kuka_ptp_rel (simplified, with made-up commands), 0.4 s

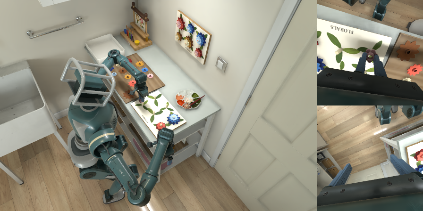R joints 111 81 -90 124 -75 105 -135, 330 -337 182, 0 1 -100, -1 100 1, 110. L joints 93 45 -87 121 95 -94 88, 371 149 104, -1 1 -100, -20 98 1, 21. Torso joints 307. Base. Camera 56 -840 1335, 26 57 -78, 92 -39 2

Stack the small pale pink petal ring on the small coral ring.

R: PTP_REL {A1 -0.11, A2 0.05, A3 -0.08, A4 0.12, A5 -0.13, A6 -0.16, A7 0.02}
L: PTP_REL {A1 -0.81, A2 -18.65, A3 -0.12, A4 -13.17, A5 -1.33, A6 0.37, A7 7.34}
L: GRIP(15.9)
SET_torso({t1 1.2})
